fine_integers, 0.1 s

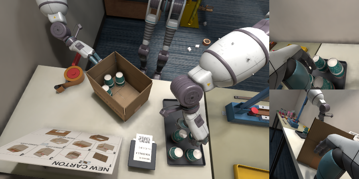R 602 -250 78, 3 45 -89, 43 80 42, 110, tips 22 -7 153, 30 123 155, 6 124 154. L 842 296 137, 0 -1 -100, -47 -88 1, 55, tips 21 -20 153, 30 -95 155, 5 -96 154. Base. Camera 1032 104 784, -44 -12 -89, -33 95 3
60171,-25006,7758,-6706,-29128,-7021,11009,2155,-722,15316,3003,12297,15475,590,12356,15427,84190,29643,13736,30421,-7580,-38,5517,2086,-2010,15323,3032,-9509,15465,527,-9625,15403,0,0,0

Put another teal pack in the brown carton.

60192,-25015,7763,-6705,-29125,-7030,11054,2160,-770,15295,2985,12378,15448,572,12397,15473,84246,29577,13436,31055,-4636,-140,5518,2100,-1982,15324,3029,-9472,15465,530,-9628,15399,12,-6,0
